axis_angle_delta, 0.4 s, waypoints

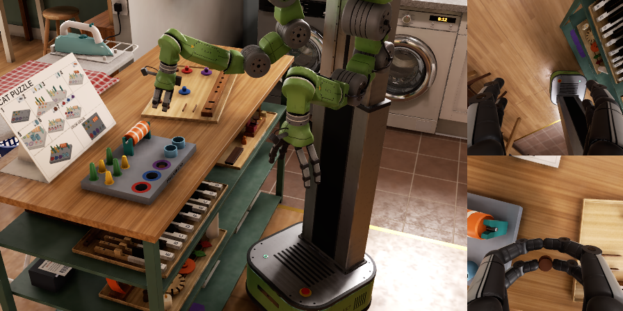R 472 -356 100, 16 -14 -98, -65 -76 1, 0, tips 18 -9 131, 18 4 131, -18 18 131, -18 -18 131. L 424 309 175, 0 0 -100, 0 -100 0, 126, tips 18 74 147, 18 -74 147, -18 -74 147, -18 74 147. Base. Camera 1307 1260 1016, -49 -69 -53, -82 58 1

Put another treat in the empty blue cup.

right position: 4.0 11.5 -0.7; rotation: 0.08 0.00 1.00 2.9; thumb: 0.0 0.1 -0.1; index: 0.0 -0.2 -0.1; middle: 0.0 -0.3 -0.1; ring: 0.0 0.3 -0.1
left position: 0.0 0.0 0.0; rotation: -0.59 -0.81 0.02 0.1
base: 0.0 0.0 0.0
